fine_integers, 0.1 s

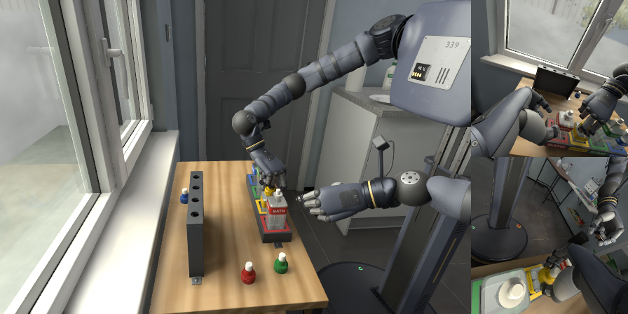R 472 -109 102, 0 0 -100, -59 80 -1, 26, tips 14 26 124, 24 66 125, 6 67 125, -9 40 58, -21 41 52. L 446 55 180, 16 -80 -57, -98 -19 0, 16, tips 15 -25 124, 15 -69 125, 6 -43 74, -10 -40 66, -22 -39 60. Camera 775 546 556, -25 -86 -44, -97 26 3
47232,-10919,10184,-9817,29821,-93,2606,1360,2563,12410,2418,6644,12523,586,6695,12455,-948,4021,5778,-2143,4056,5225,44646,5472,17953,18257,-14992,9503,1551,1516,-2535,12437,1484,-6858,12548,646,-4314,7364,-998,-4033,6608,-2156,-3926,5956

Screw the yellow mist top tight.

47202,-10872,10086,-3122,31265,-101,1093,1759,5332,11430,2183,5247,12099,577,5567,12032,-950,4118,5671,-2120,4083,5158,44653,5485,17949,18262,-14987,9506,1523,1521,-2507,12439,1484,-6755,12543,641,-4349,7366,-1001,-4038,6597,-2089,-3925,5887
